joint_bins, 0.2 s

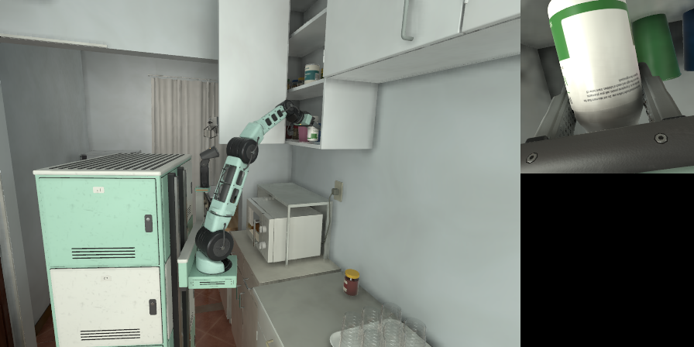R joints -33 15 15 49 -28 52 23, 718 257 867, 83 41 -38, -44 90 0, 53. Torso joints 992. Camera 317 -1113 860, 8 98 -17, 100 -8 2

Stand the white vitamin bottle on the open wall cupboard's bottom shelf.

129 133 128 126 128 124 127 113 128
